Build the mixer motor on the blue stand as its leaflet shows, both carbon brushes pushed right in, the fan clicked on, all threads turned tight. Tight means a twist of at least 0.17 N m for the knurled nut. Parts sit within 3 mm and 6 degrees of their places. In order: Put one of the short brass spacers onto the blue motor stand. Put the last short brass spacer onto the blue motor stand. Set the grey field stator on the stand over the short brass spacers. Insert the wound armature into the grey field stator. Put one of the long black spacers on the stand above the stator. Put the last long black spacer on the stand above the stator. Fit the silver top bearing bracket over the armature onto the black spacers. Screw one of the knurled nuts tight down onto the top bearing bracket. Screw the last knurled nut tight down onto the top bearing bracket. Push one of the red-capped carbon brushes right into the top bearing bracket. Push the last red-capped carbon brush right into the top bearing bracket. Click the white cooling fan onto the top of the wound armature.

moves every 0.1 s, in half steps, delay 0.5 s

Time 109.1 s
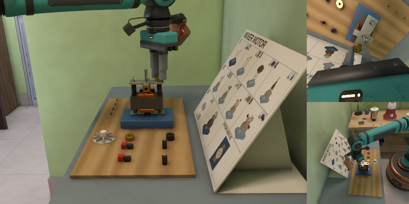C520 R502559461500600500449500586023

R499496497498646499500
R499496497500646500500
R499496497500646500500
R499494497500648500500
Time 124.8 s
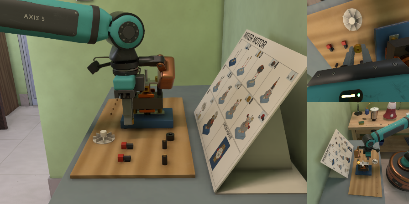C520 R481580434500600500500500600022

R499456523502450501500
R500458524500450500500
R501460527500448500500
R501462530500448500500
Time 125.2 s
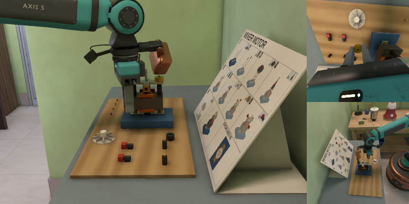C520 R481571436500600500468500595022

R500464532500448500500
R501466534500450500500
R499468536500450500500
R501468537500450500500
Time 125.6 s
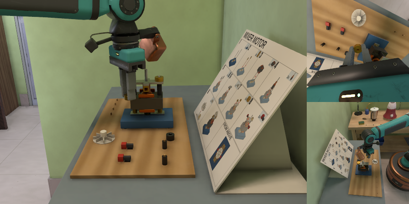C520 R481564440500600500443500582022

R502472540502450501500
R502472540502450501500
R502476540502450501500
R502476540501450498500
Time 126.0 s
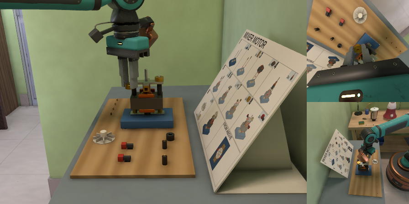C520 R482559445500600500423500564022

R500484539501452498500
R501492534500458500500
R499502526500468500500
R499510516500480500500
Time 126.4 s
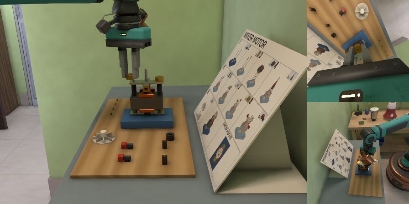C520 R482555452500600500408500540022

R497510508
R499506502
R498502499
hold
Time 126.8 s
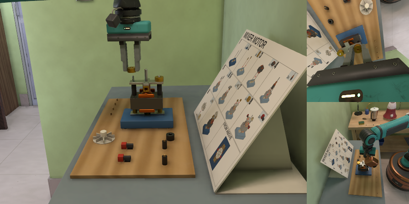C520 R483552459500600500401500513022

hold
hold
R498498499
R499502497
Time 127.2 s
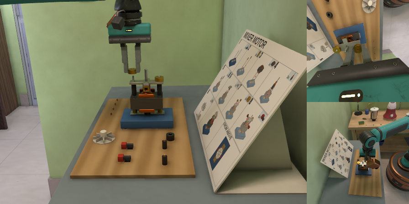C520 R483554461500600500400500504022

R499506497
R499510497
R498510499
R497510498
R497508498
R497508498
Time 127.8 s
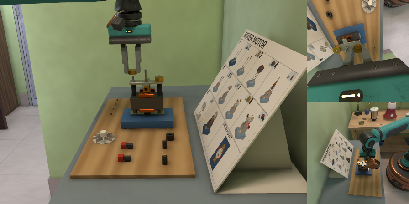C520 R483555461500600500400500504022

R497508498
R497508498499500502500
R499506497499524502500
R498502496499568502500
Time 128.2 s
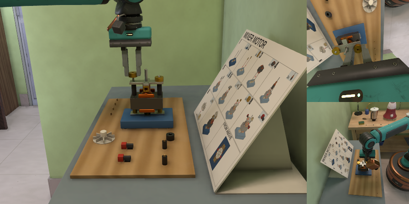C520 R483557461500600500400500504022

R498500496500612500500
R498500496500638500500
R498500496500646500500
R498500496500648500500
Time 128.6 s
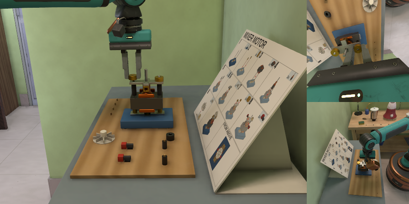C520 R483559461501600500400501504022

R498500496500648500500
R498500496500648500500
R498500496500646500500
R498498496500646500500
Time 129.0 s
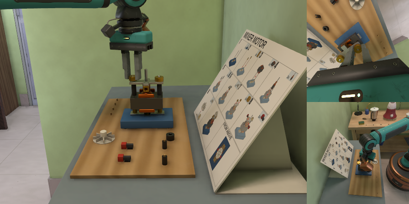C520 R483559461500600500420500560022

R498498496500648500500
R498498496500648500500
R498498496500648500500
R499498494500648500500
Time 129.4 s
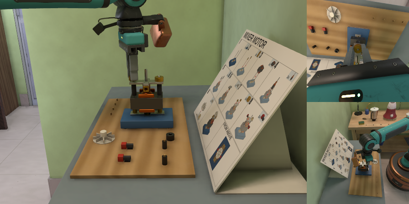C520 R483559461500600500480500598022

R499498494499648502500
R499498494499648502500
R497498493499622502500
R497498493499578502500
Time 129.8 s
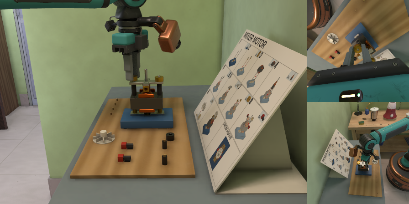C520 R483559461500600501568500574022

hold
hold
hold
hold
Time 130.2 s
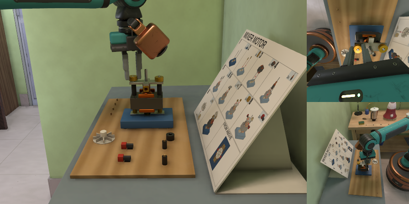C520 R483559462500600501600500499022

R498496499500500500500
hold
hold
hold
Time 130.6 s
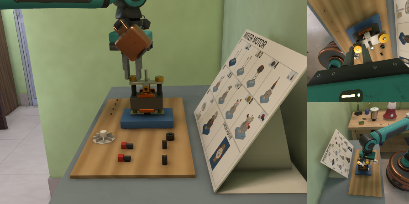C520 R483559461500600500597500476022

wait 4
R498498499500500500510
R498498499500500500509
hold
hold
hold
R498496496500472500500
R496498495500428500500
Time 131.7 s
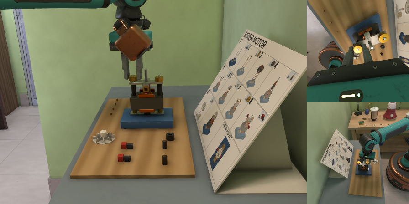C520 R483559462500600500597500476031

R496498495500388500500
R496498495500366500500
R498498496500358500500
R498496496500356500500
R497496498500356500500
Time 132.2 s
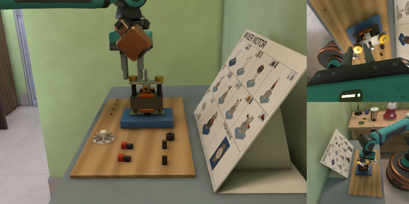C520 R483559461500600500599500489031

R497496498501358498500
R498498499501358498500
R498498499501358498500
R499498497500358500500
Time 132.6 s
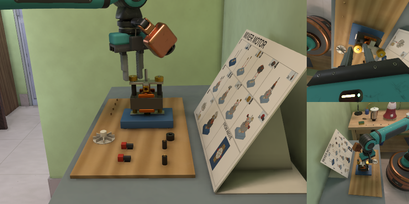C520 R483560461500600500578500562031

R498496499500358500500
R498496496500358500500
R497496498502358501500
R498498496502358501500
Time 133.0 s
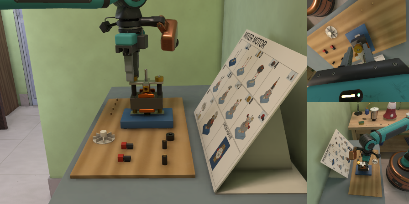C520 R483559461500600500509500600031

R499498497502358501500
R499498497500356500500
R498496499500356500500
R498496499500356500500
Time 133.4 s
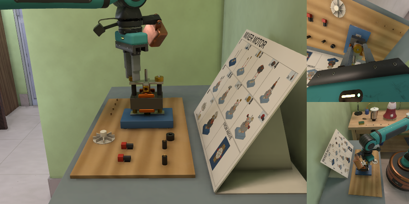C520 R483559461500600499434501575031

R498496499500358500500
R498498499500358500500
R497498498500358500500
R497496498499358502500
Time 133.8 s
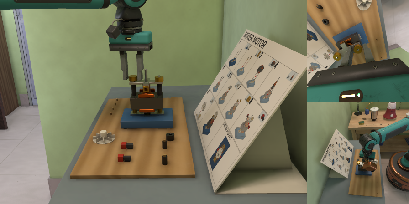C520 R483560461500600500401500513031

R499496497499358502500
R499496497500358500500
R498498499500358500500
R497498498500386500500
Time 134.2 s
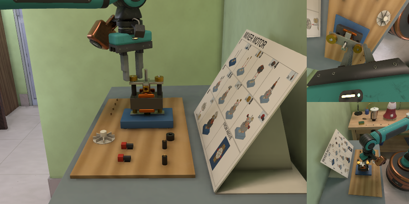C520 R483559461501600500423501437031

R497498498498430499500
R498498499498470499500
R498496499498492499469
hold
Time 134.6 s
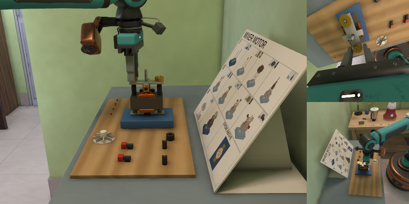C520 R483559461500600501503501400031

hold
hold
hold
R499496497500530500500
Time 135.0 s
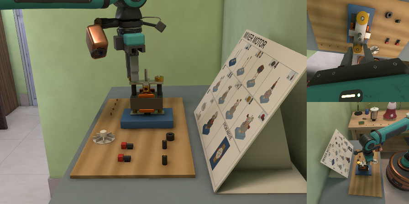C520 R483560461500600500533500406031

R499496497500574500500
R499496497500616500500
R499496497500638500500
R498496496500646500500
R498496496500648500500
R498496496500648500500
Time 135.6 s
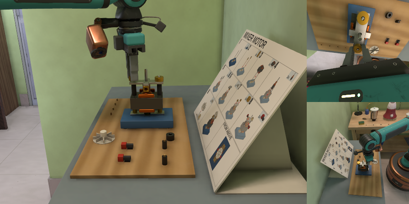C520 R483559461500600500531500405023

R498496496500648500500
R498496496500648500500
R498496496500648500500
R498496496500646500500
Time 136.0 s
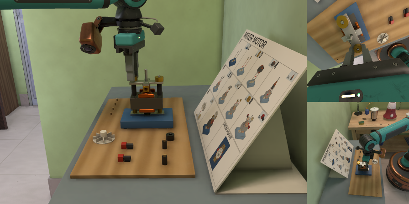C520 R483560461500600500463500407023

R496496495500646500500
R496496495500648500500
R496496495500648500500
R496496495500648500500
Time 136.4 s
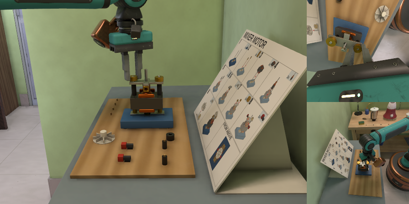C520 R483560462500600500406500466023

R496496495498648499500
R496496495498648499500
R495496497500648500500
R495496497500646500500
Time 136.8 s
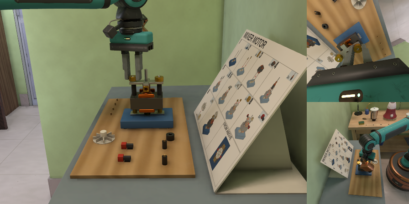C520 R483560462500600500411500546023

R495496497500648500500
R495496497499648502500
R495496497499648502500
R495496497499646502500
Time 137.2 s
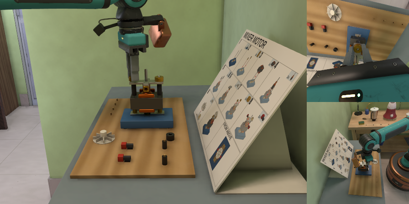C520 R483560461500600500475500597023

R497496498500646500500
R497496498500648500500
R497496498500648500500
R497496498499648502500
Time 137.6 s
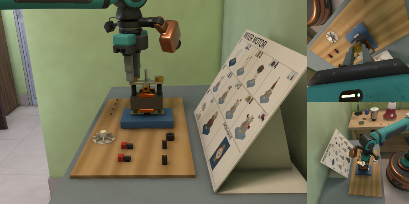C520 R483560461500600500564500577023

R497494498500646500500
R497494498500618500500
R497494498500572500500
hold
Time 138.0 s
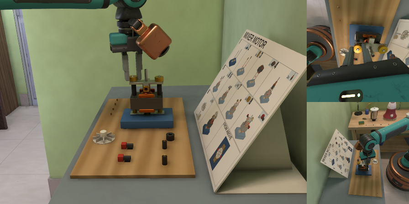C520 R483560461501600500599499515023

hold
hold
hold
R498494499502500501510
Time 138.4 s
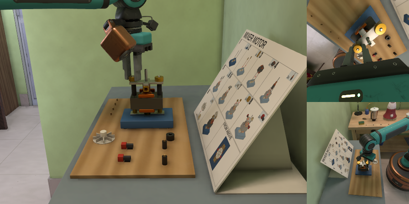C520 R483560461501600500575499434023

R498494499502500501508
hold
R499500497
R498498496500490500500
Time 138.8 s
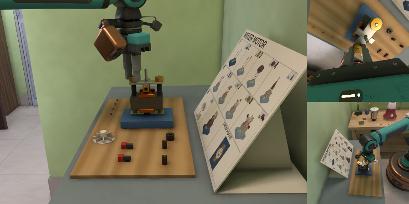C520 R483560461500600500570499429023

R497498498500450500500
R497498498500404500500
R498498499500370500500
R498498499500358500500
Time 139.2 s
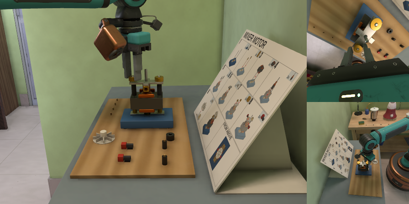C520 R483559461500600500570500429031

R498496499500354500500
R497496498501354498500
R498496496501354498500
R498498496501354498500
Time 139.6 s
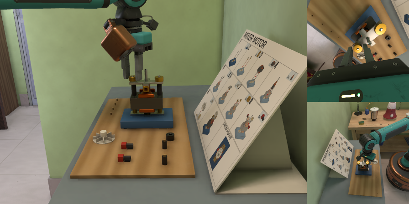C520 R483559461500600500589500454031

R498498496501354498500
R498498499501354498500
R498496499500354500500
R498496499500354500500
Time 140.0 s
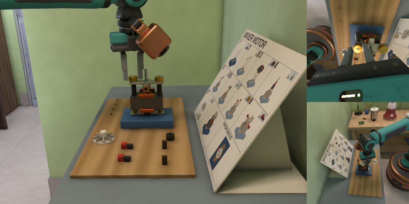C520 R483559461499600500590500544031

R498498499500352500500
R497498498500352500500
R498498496502354501500
R498496496502354501500
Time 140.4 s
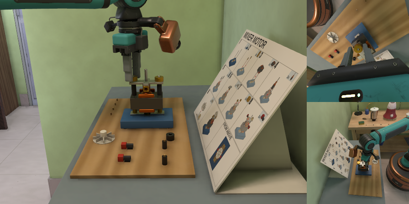C520 R483559461500600500538500593031

R499496497502354501500
R498496499502354501500
R498496499500354500500
R498498499500354500500
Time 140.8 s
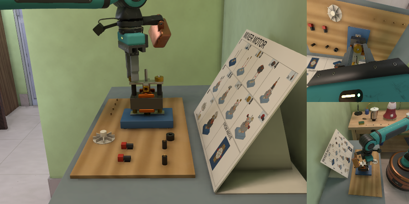C520 R483559461500600499447501585031

R499498497500354500500
R497498498500354500500
R498496496500354500500
R497496498500354500500
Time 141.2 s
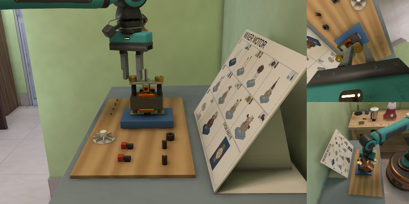C520 R483559461500600500404500528031

R498496499499354502500
R498498499499354502500
R498498499499354502500
R498498499500364500500
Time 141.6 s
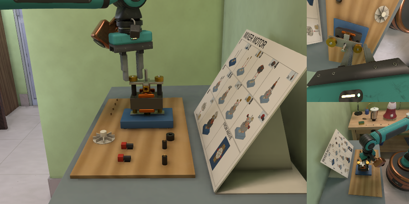C520 R483560461500600500415500448031

R498496499500404500500
hold
hold
R498498496500496500469
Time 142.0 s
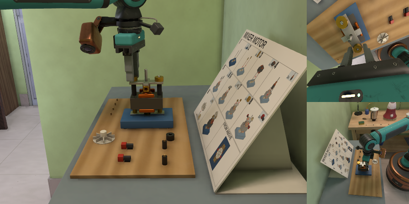C520 R483560461500600500492500400031

hold
hold
hold
R497498498500512500500
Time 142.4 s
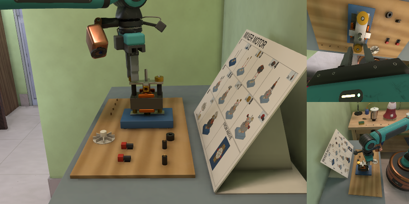C520 R483559461500600500533500406031

R497498498500552500500
R497498498500596500500
R498498496500630500500
R498498496500644500500
R498498496500648500500
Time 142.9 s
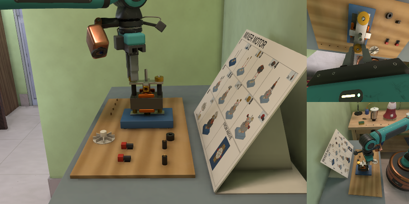C520 R483559461500600500534500406023

R498498496500648500500
R498498496500648500500
R498498496500648500500
R498498496500648500500
